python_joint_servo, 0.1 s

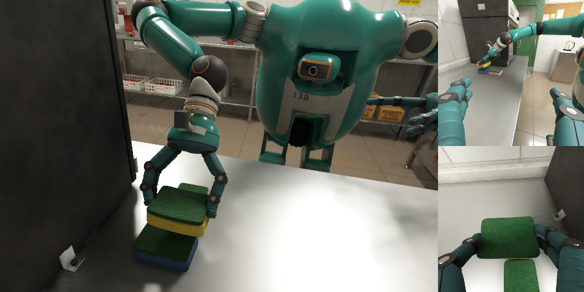R joints 87 68 -82 102 -135 53 -16, 642 -252 94, 71 0 -70, 0 -100 -1, 84, tips 0 -55 145, 12 45 146, -12 46 146. L joints 11 83 -13 135 -28 26 -173, 339 131 185, 25 -95 -17, -97 -25 -2, 126, tips 0 75 145, 12 -74 147, -12 -74 147. Torso joints 466. Camera 931 -131 377, -85 -18 -50, -23 97 5
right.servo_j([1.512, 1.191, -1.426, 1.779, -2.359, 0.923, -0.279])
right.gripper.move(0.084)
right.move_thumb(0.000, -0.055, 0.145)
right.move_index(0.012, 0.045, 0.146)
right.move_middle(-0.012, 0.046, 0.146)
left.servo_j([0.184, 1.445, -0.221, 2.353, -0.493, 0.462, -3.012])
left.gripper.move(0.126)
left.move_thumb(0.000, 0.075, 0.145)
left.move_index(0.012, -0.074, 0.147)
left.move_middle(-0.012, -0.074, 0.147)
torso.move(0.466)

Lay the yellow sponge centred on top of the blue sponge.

right.servo_j([1.498, 1.181, -1.430, 1.701, -2.342, 0.864, -0.329])
right.gripper.move(0.069)
right.move_thumb(0.000, -0.052, 0.146)
right.move_index(0.012, 0.044, 0.147)
right.move_middle(-0.012, 0.043, 0.146)
